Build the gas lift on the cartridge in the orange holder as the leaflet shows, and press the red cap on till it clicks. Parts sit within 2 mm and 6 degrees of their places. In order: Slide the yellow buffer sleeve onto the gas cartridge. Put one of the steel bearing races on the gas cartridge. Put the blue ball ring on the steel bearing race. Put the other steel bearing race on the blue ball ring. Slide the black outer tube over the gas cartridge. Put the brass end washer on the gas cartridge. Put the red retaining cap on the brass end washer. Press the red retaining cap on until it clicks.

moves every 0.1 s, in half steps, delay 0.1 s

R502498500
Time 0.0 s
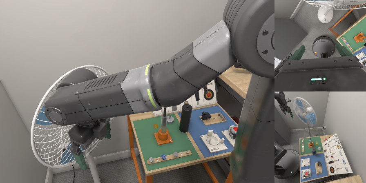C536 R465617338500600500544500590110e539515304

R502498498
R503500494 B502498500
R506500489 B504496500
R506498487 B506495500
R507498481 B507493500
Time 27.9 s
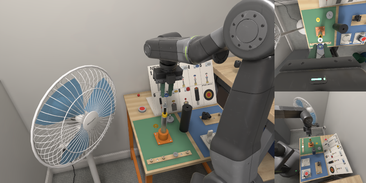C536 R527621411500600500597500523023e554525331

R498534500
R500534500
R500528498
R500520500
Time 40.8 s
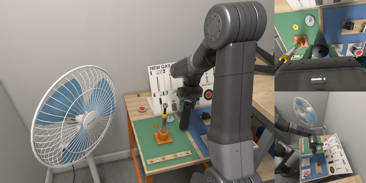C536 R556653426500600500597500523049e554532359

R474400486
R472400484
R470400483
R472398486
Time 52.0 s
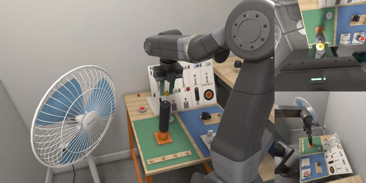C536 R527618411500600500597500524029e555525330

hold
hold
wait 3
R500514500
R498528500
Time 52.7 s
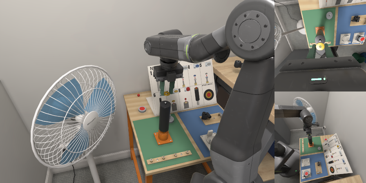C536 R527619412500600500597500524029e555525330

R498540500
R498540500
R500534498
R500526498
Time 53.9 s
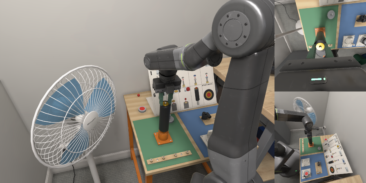C536 R527633412500600500597500524029e551526337

R500500498500502500511
hold
hold
hold
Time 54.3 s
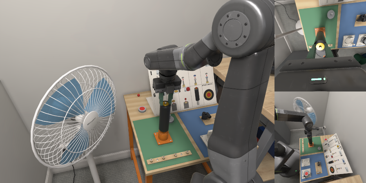C536 R527633412500600500597500523040e551526337

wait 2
R500498498
R500482498
R495464503
R482456528504502501500
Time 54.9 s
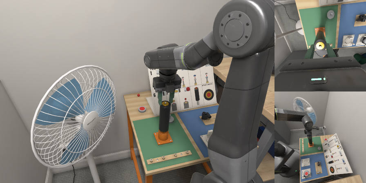C536 R527631412500600500597500523040e552526336

R465458555506504499500
R450468577508506499500
R442478588510508500500
R442482592512508502500
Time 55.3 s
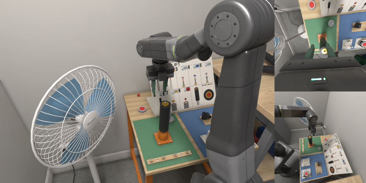C536 R517622427500600506598498519040e546528344

R442482590512508502500
R442486592512508502500
R441492594512508502500
R445504595512508500500
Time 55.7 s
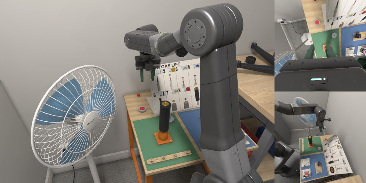C536 R506620445500599513599498513040e540533354

R447514593512508500500
R450524592512510502500
R452534590514510502500
R456544588514508502500
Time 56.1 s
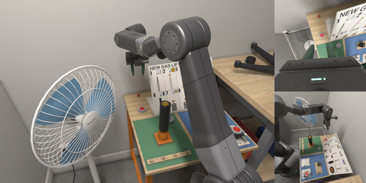C536 R494625468501598522600497505040e527546372

R459554585512508502500
R466562580512508500500
R470570576512508500500
R477576571514508502500
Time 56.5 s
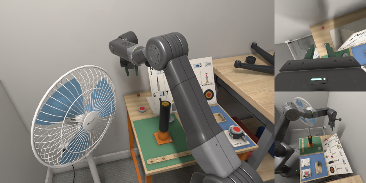C536 R487636484503596528600497500040e520557382

R486582569514508502500
R497586560514510500500
R508592552512510500500
R522596542512508502500
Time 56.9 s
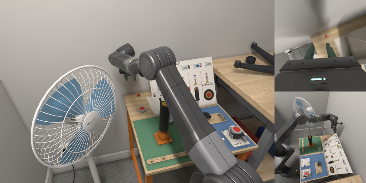C536 R484657499505593537600498492040e514576395

R531596533514508502500
R537592522514508502500
R540584514510508501500
R537564508508506501500
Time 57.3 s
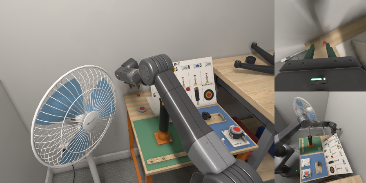C536 R490675505506590544599500487040e514582400

R526542502506504499500
R512518498
hold
hold
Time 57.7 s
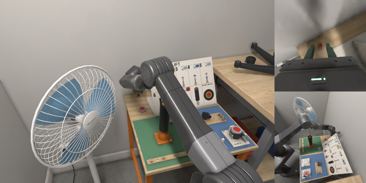C536 R495683506508588546599500484040e515586402

hold
R500498498
hold
R502498498
R502496498
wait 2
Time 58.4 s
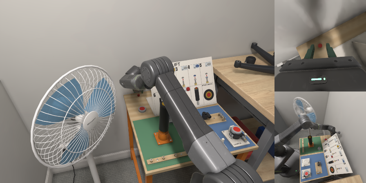C536 R495683506508588546599500484040e516586402

hold
R500512500
R500526502
R500534502
R500528502
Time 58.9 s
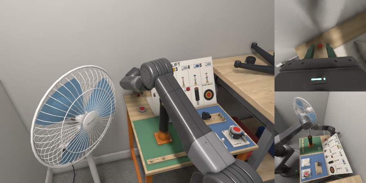C536 R495687506508588546599500484040e515589404

R500516498
R500504498
hold
hold
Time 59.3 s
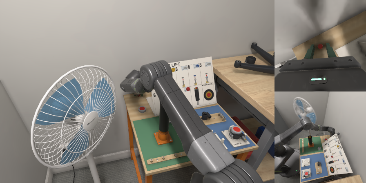C536 R495690507508588546599500484040e515590404

R502498498500500500460
hold
hold
hold
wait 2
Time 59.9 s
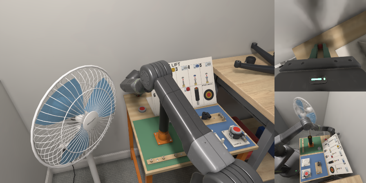C536 R495690507508588546599500484017e515591404

R500486498
R500468498
R493444495
R483420493500496500500
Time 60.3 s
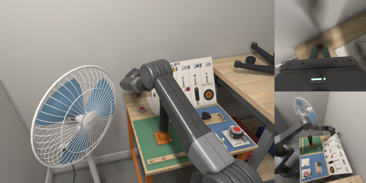C536 R494684506508588546599500484017e515587403

R471404492500494500500
R461396488500492500500
R458396484500492500500
R463396480500492500500
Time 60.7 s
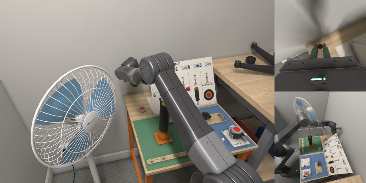C536 R487663504505588547599500490017e514578397

R473400468500490500500
R489404450500490500500
R510416431500490500500
R529434417500490500500
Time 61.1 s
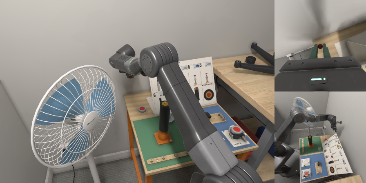C536 R484644495502588547600500497017e517563387

R544454410500490500500
R553466407500490500500
R556470407500492500500
R556472407498492500500
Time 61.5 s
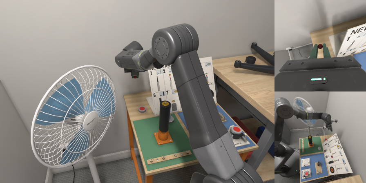C536 R493636478498588548600500503017e525549375

R557472405498492500500
R555472405500492500500
R555474405500492500500
R553476405498492500500
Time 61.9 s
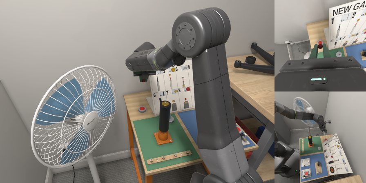C536 R505631458495588548600500509017e536535358

R551476403498492500500
R549476400500492500500
R549478400500492498500
R547482400498492498500
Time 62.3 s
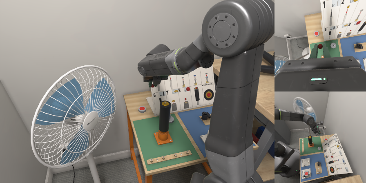C536 R517626435492588547599500516017e551526335

R545484402498492500500
R541484405500492500500
R535488418500494500500
R523492439498496500500
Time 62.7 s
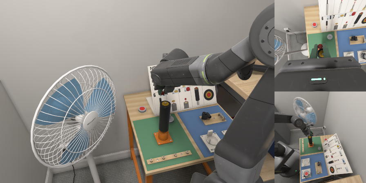C536 R526622416490588547598500522017e563523316

R514496464
hold
R500500498500498500500
hold
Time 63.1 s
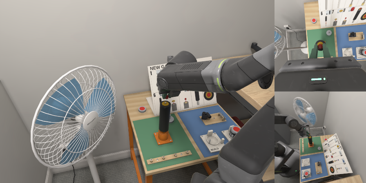C536 R527622411489588546597500523017e566523312

hold
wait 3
R498500502
hold
hold
